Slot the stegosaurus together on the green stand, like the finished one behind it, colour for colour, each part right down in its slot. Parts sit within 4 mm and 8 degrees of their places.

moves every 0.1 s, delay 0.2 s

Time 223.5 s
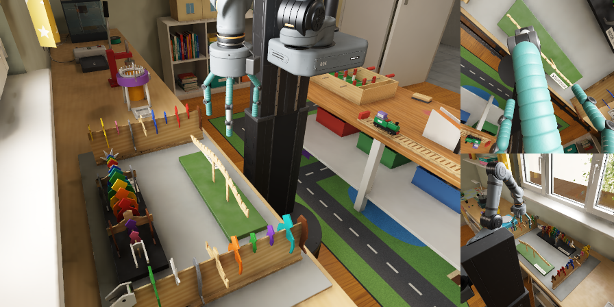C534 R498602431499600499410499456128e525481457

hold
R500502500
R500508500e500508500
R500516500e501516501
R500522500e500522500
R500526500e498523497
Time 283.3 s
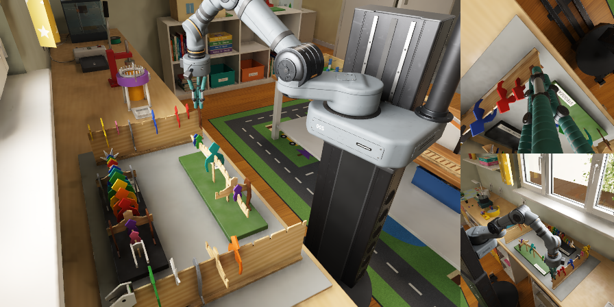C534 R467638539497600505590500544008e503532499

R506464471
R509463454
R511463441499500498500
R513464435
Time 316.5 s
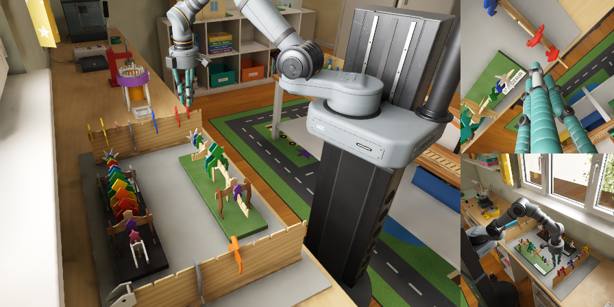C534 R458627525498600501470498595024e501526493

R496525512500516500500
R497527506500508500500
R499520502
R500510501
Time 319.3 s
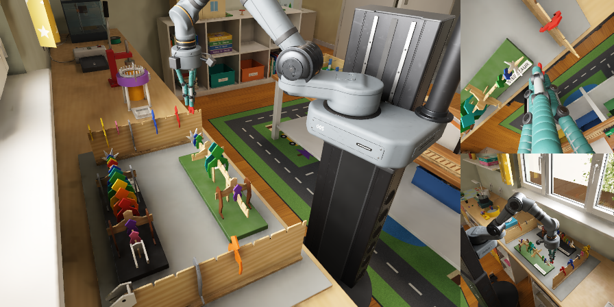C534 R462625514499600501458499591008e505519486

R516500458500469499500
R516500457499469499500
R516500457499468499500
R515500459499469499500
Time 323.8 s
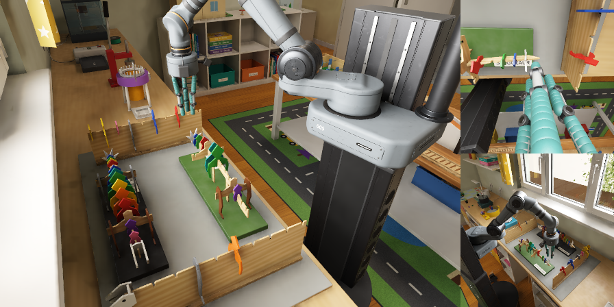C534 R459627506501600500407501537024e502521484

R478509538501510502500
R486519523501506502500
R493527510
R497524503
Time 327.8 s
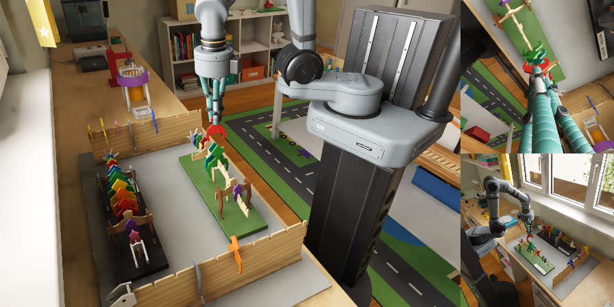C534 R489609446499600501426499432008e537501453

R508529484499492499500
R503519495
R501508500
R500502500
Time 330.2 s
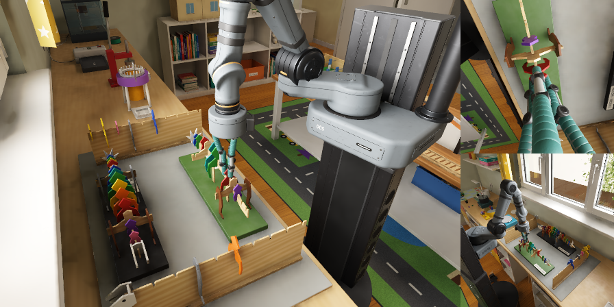C534 R496642431500600500444500417009e511512439

R500498500
R500490500
R500480499500501500500e520489513
R500468497500503500500e530485520
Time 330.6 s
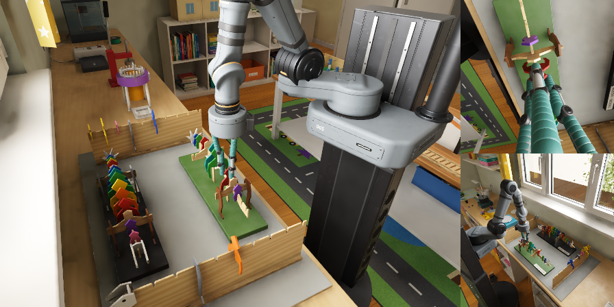C534 R496642431500600500445500417020e512512439

R501462492500506500500e533486520
R502473479500514500500e521492504
R502489465500522499500
R502498455500528499500
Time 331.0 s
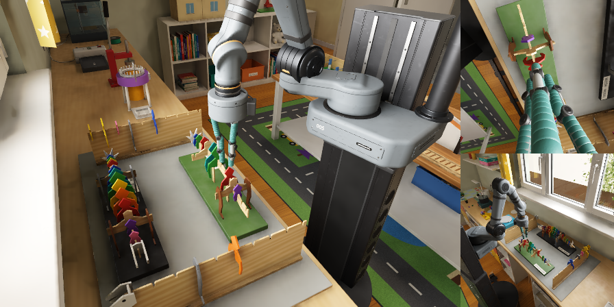C534 R496630430500600500441499419020e523506447

R502500451500531500500
R503500451500532500500
R504500452500533500500
R503500451499533500500
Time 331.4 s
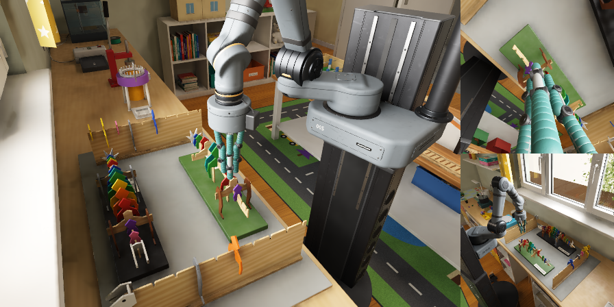C534 R498627409500600500412500453020e524506437

R503500451499532500500
R503500451499532500500
R503500452500532500500
R503500452500532500500
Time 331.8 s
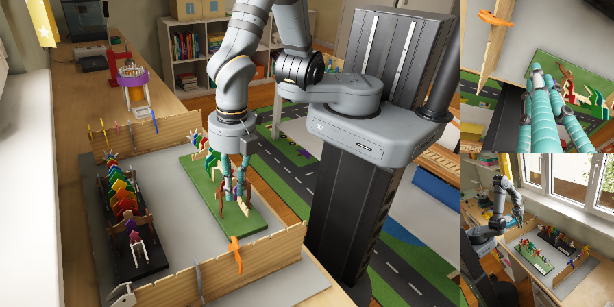C534 R499627388500600500400500500020e523509421

R502501454499531501500
R502503462499525501500
R502506473499518500500
R501516486499510500500
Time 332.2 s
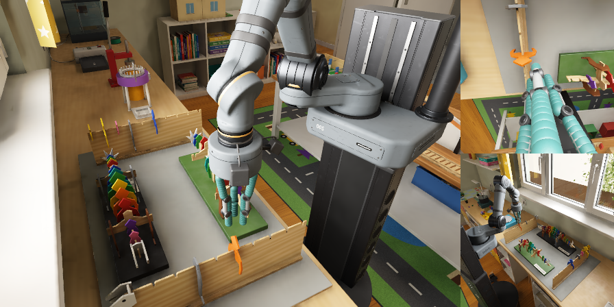C534 R500627368500600500411500545020e523513406

R499526496
R500523500
R500514500
hold
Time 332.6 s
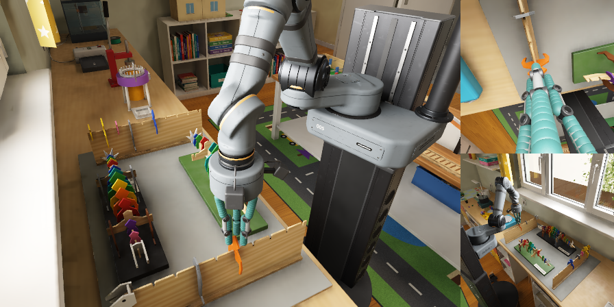C534 R501635362500600499417501556020e521517398

hold
hold
hold
R500501500500500500480
hold
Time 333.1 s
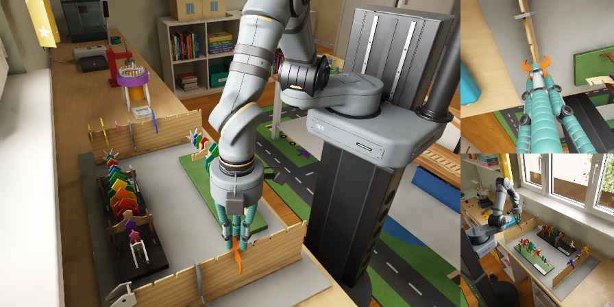C534 R501637362500600499417501556020e521519396

hold
hold
hold
hold
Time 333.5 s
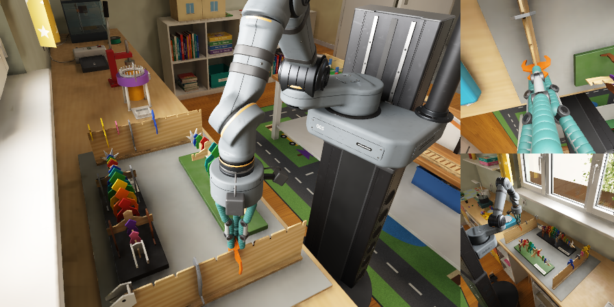C534 R501638362500600499417501556010e521519396

hold
hold
R500499500
R500494500
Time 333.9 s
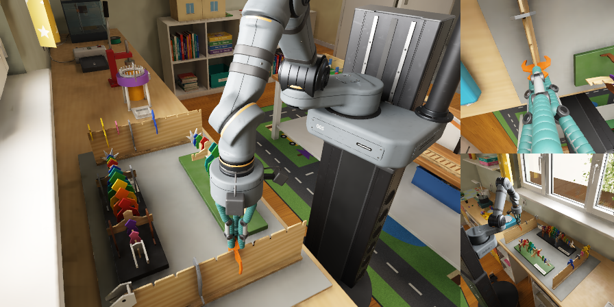C534 R501638362500600499417501556009e521519396

R500487500
R500475501
R500464503500499500500
R499458512501493500500
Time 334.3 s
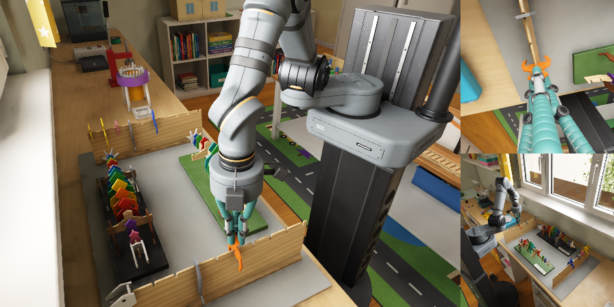C534 R501634362500600499417501556008e521518398

R498458523501486500500
R497467538501478500500
R496478549501472499500
R495489554501469499500
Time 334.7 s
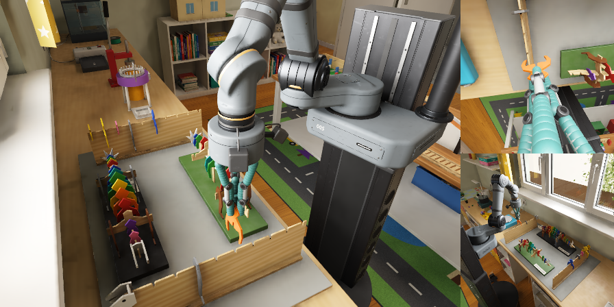C534 R500616369499600498410500543008e526509409

R495497554501467499500
R495500554501467500500
R495500554501468500500
R495500554501468500500
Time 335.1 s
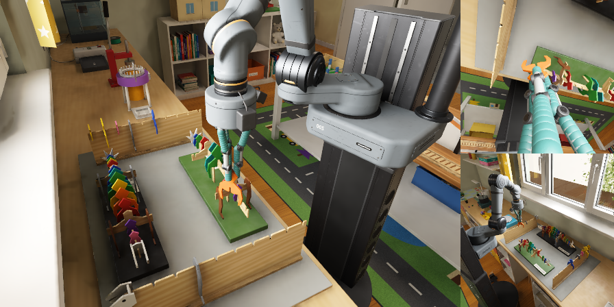C534 R498612392500600499400500497008e529504427

R495501553501468500500
R495501553501468500500
R495500552501468500500
R496503549501469500500
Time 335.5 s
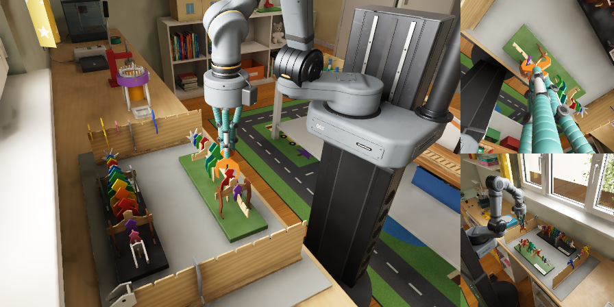C534 R496612412500600499410499457008e532502443

R496506543501473500500
R498508529501482500500
R499507514501491500500
R499504504501496500500
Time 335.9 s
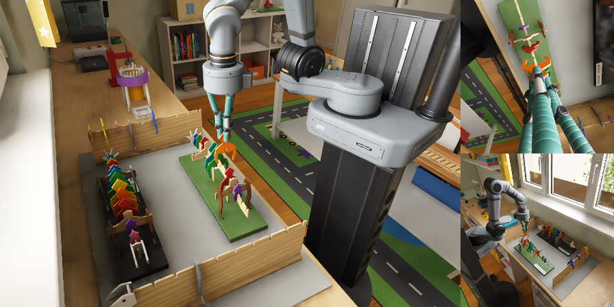C534 R494613434500600499437499422008e534502456

hold
R500500500
hold
R500502500
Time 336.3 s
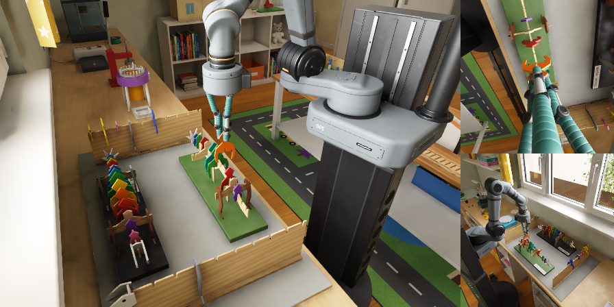C534 R493615437500600500444500417008e533502457

R500509500
R500518500
R500525500
R500529500
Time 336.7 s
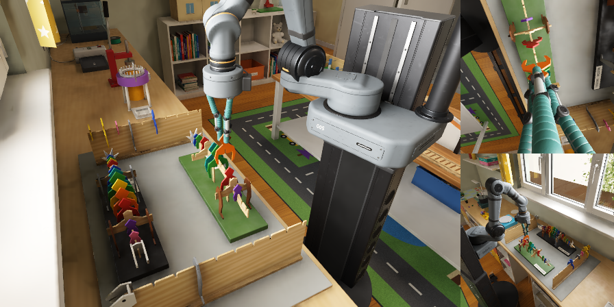C534 R494618437500600500444500417008e532502456

R500525500
R500519500
R500515500e490509498
R500514500e491509499
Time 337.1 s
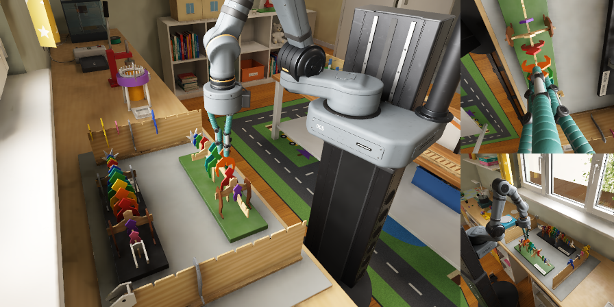C534 R494629437500600500444500417008e523506452

R500514500e491509498
R500514500
R500511500
R500508500
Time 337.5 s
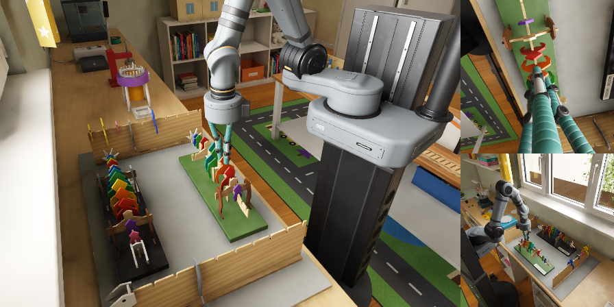C534 R494636437500600500444500417008e519510451

R500504500
hold
hold
R500500500500500500512
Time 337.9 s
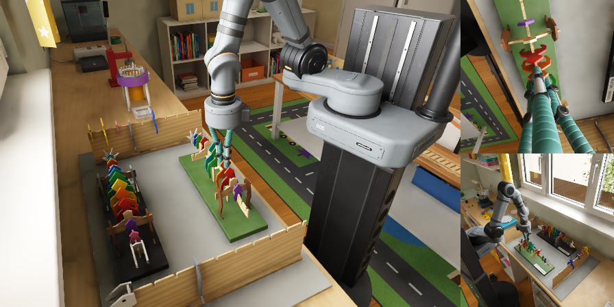C534 R494639437500600500444500417008e516512449

hold
hold
hold
R500499500
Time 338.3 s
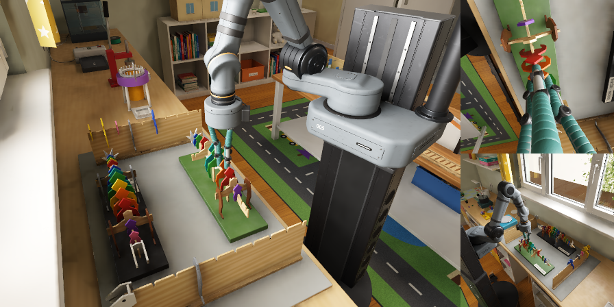C534 R493639437500600500444500417019e516512449

R500493500
R500486500
R500477499
R499472494500501500500
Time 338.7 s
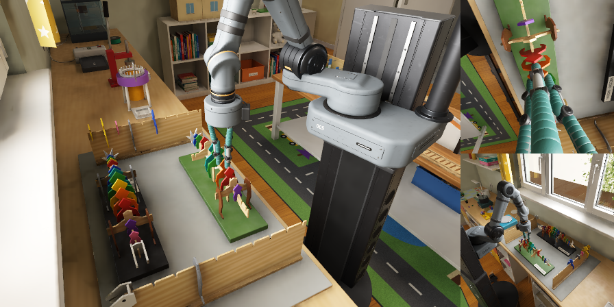C534 R493637437500600500444500417020e517511450

R497479480500504500500
R494489464501506500500
R491497450501508500500
R489500441501510500500
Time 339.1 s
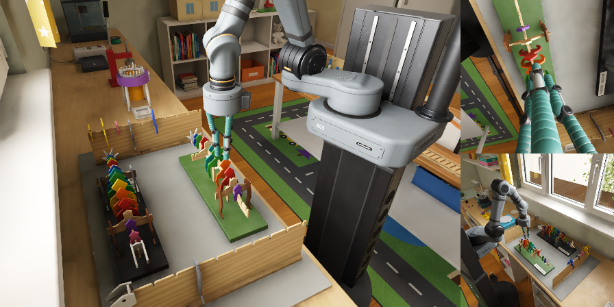C534 R493627432499600500441499419020e524506451

R489500439501511500500
R490500440500511501500
R489500440500510502500
R489500439500510501500
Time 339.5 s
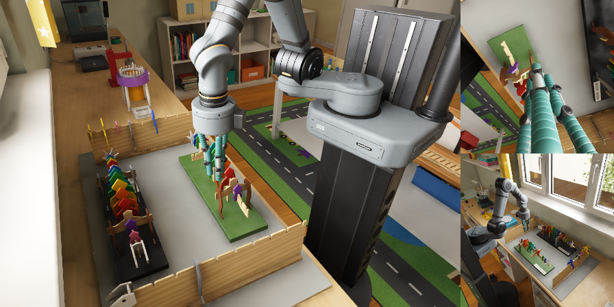C534 R488626407500600502430501429020e519509435

R489500439500510501500
R489500439500511501500
R489500439500511502500
R490503440500510502500
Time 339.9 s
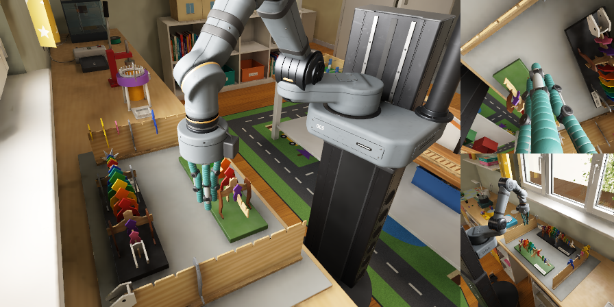C534 R484626380499600503419501441020e515515416

R491512447500509501500
R492521457499507501500
R494527475499504501500
R497527490
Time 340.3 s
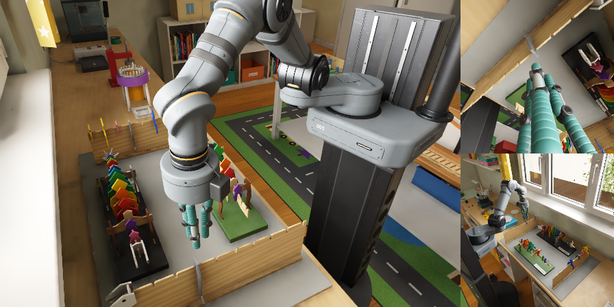C534 R480630356499600504411501454020e512525396

R498520499
R499511500
R500505500499500501500
hold
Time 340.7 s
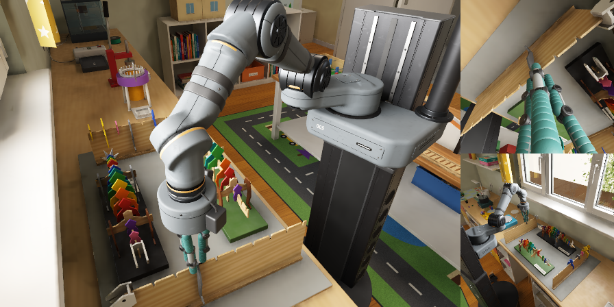C534 R479640351499600504410501456020e509534388

R500500501
hold
R500500500500500500480
R500500500
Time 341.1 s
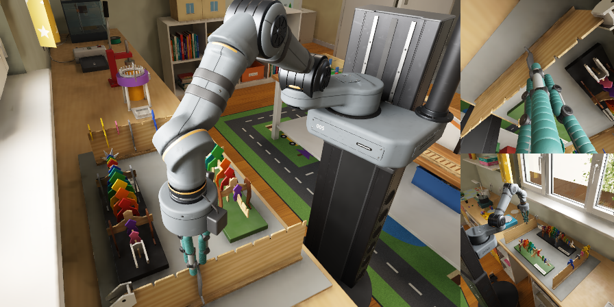C534 R479640351498600503410500456020e509534388

hold
hold
hold
hold
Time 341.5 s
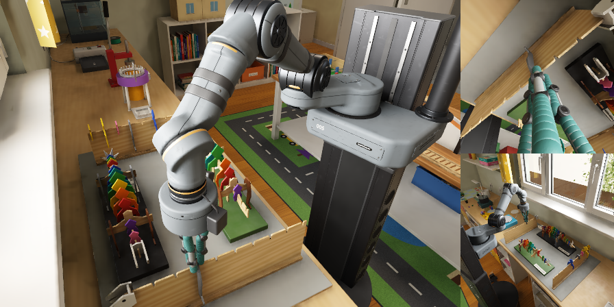C534 R479640351498600503410500456010e509534388

hold
hold
R499499500
R499492500
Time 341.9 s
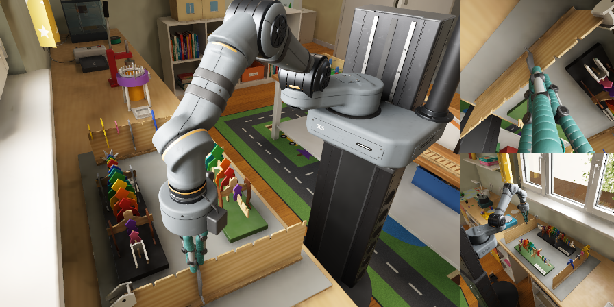C534 R479640351498600503410500456009e509534388

R500482501
R500465501
R500451501
R500443501e509481513
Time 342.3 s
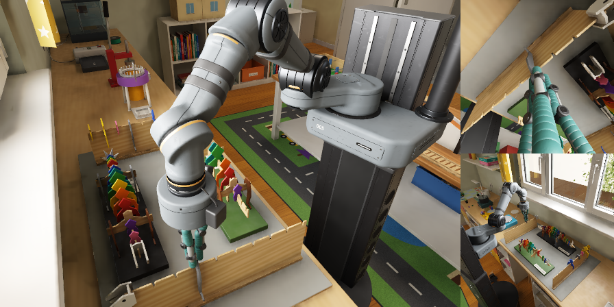C534 R478637351498600503410500456008e510532389

R501441502
R501443513
R502447525
R504462541500500499500
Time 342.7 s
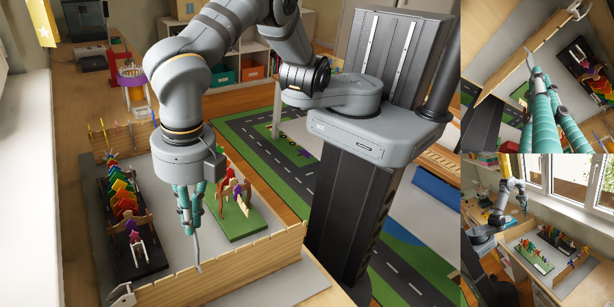C534 R479613352498600503410499456008e514523395

R505479554
R505493559500500499500
R506499560
R506501559
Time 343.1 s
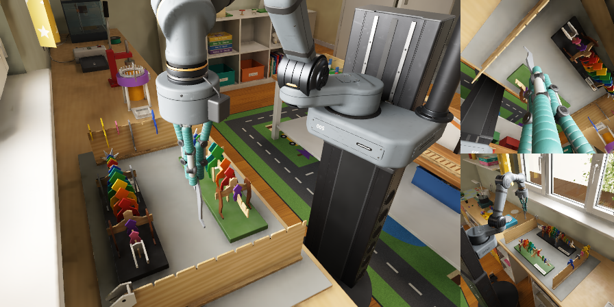C534 R480596371497600502410498456008e519512411

R506500558500500499500
R506500559
R506500559
R505500559
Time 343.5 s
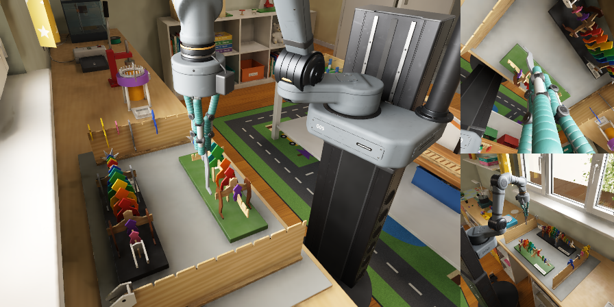C534 R483597397498600501410498456008e525505431

R505500558500500500500
R505500558
R506500558
R506500558
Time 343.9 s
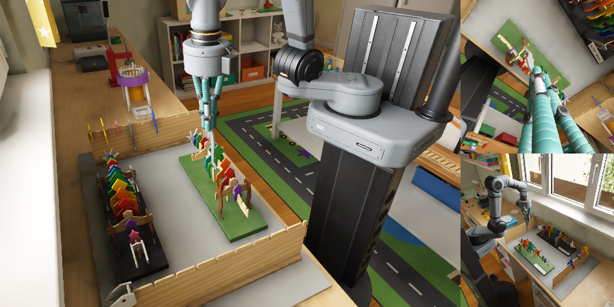C534 R485597422497600500410498456008e533502448

R505500557500500499500
R505500557
R505501558500501500500
R504507554
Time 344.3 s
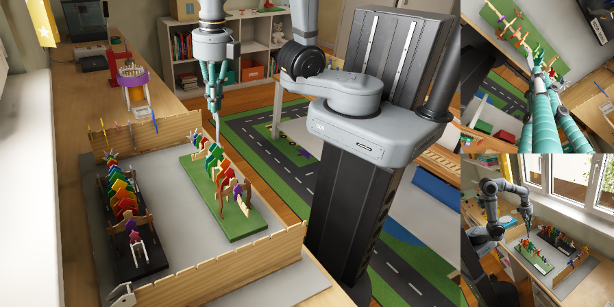C534 R487597448498600499410498456008e540501462

R504514547500500500500
R503517531
R501516516
R500509505
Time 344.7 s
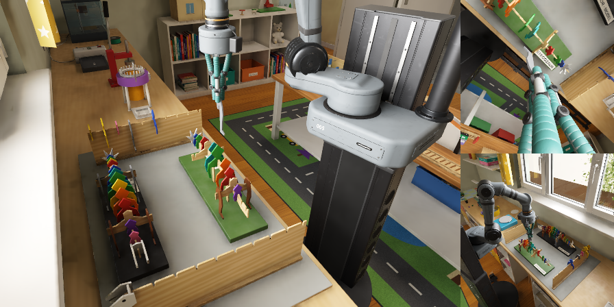C534 R489601470498600498410498456008e543501471

hold
R500500500
hold
R500502500
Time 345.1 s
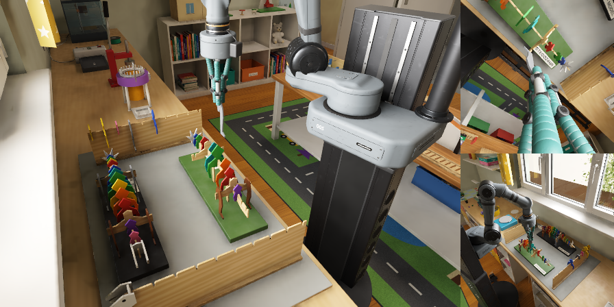C534 R489604472498600499410498456008e542501472

R500509500
R500518500
R500527500
R500534499501500501500
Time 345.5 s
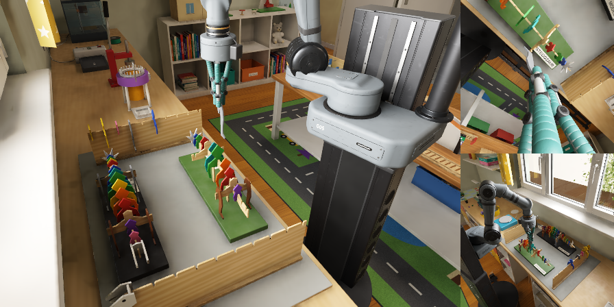C534 R489607472498600499410498456008e541501472

R500537499
R500538500
R500535500
R500530500
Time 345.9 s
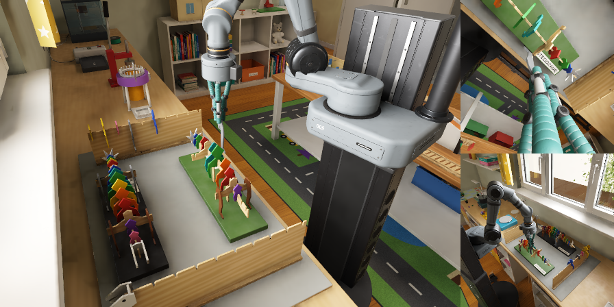C534 R489622472498600500410498456008e532503472

R500523500
R500519500
R500514500
R500512500
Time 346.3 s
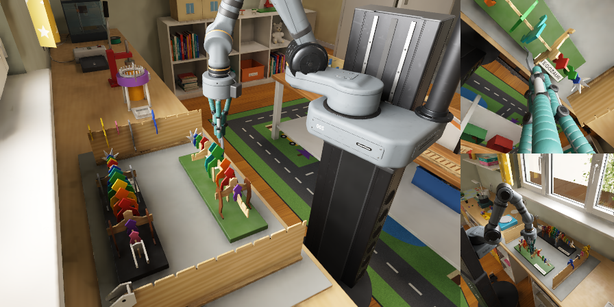C534 R489634472497600500410498456008e520508472

R500510500
R500510500e495507503
R500510500e496508503
R500510500e495508502
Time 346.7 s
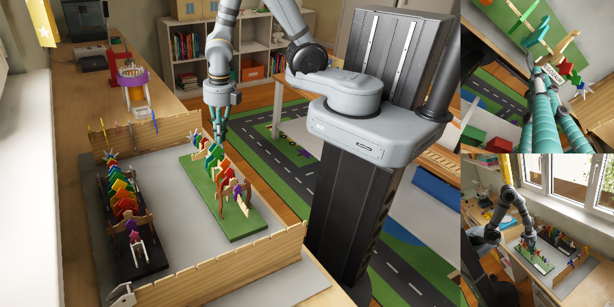C534 R489640472497600500410498456008e515511472

R500509500499500501500e496506503
R500507500499500502500e499505503
R500504501
hold
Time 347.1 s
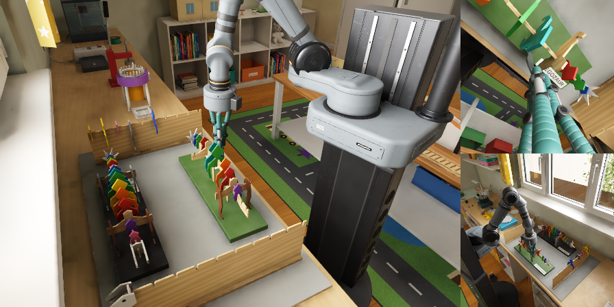C534 R489644472496600500410497456008e512514473

hold
R500500500500500500512
hold
hold
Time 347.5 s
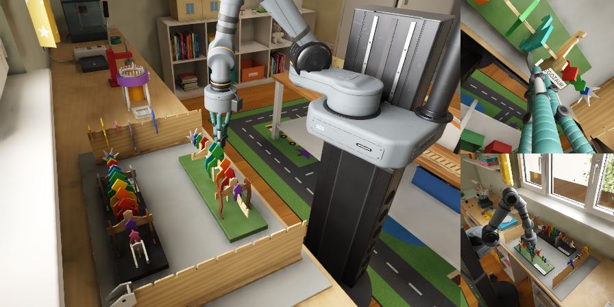C534 R489644472496600499410496456009e513515473

hold
R500498500
R500490500
R500479499
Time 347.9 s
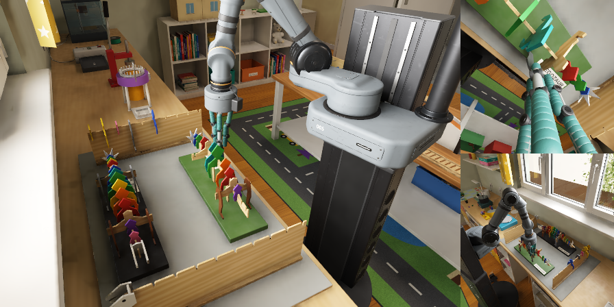C534 R489644472495600499410496456021e513515473

R499463495500502499500
R496453489500504499500
R490459473499509499500
R485473456498515498500
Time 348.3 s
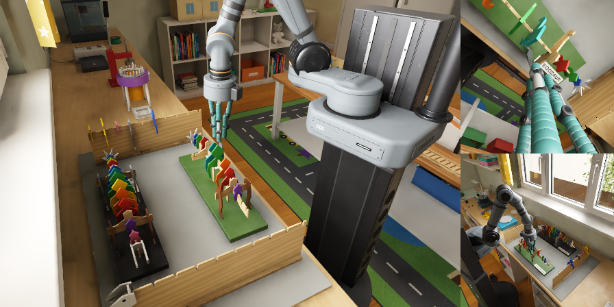C534 R489632471496600499409496458021e520510473

R480488444497519498500
R478497438497520499500
R478500438497520499500
R478500438496521499500
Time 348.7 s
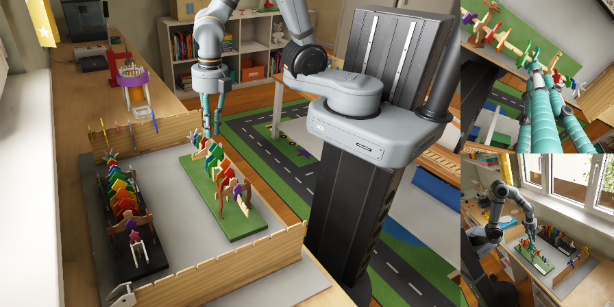C534 R482622452497600497402496480021e525505464

R478500438496521500500
R478500438496521500500
R479500439496520501500
R478500439496520501500
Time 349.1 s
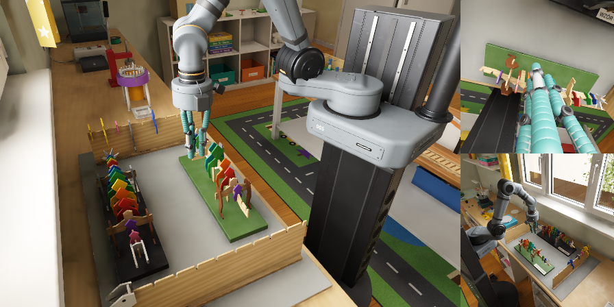C534 R472622424497600493401498511021e516508448

R477499438496521502500
R477500438496521502500
R478500440496520502500
R478499440496520503500
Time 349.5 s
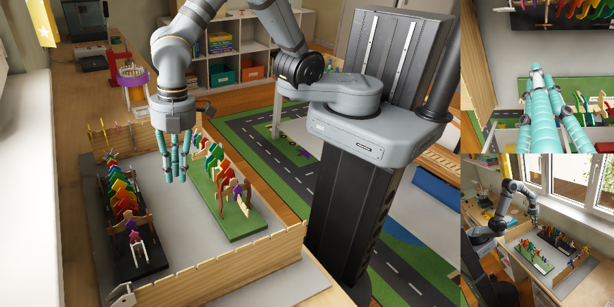C534 R463622398493599489409498541021e509513431

R477499439496521503500
R476501438496521503500
R476505438497521503500e491527458
R477511440497520504500
